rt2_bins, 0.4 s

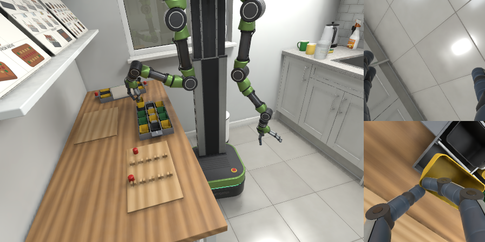R 43 -552 973, -6 -2 -100, 59 81 -5, 12, tips 0 -7 145, 12 6 144, -12 37 147. L 195 383 552, 29 41 -87, -50 -71 -50, 126, tips 0 75 145, 12 -74 147, -12 -74 147. Base. Camera 1327 -294 1539, -85 3 -53, 10 99 -10

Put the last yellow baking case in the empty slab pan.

0 128 128 98 125 127 126 237 128 128 128 128 128 128 128 128 128 128 128 128 128 128 128 0 128 128 128 128 128 128 128 128 128 128 128 128
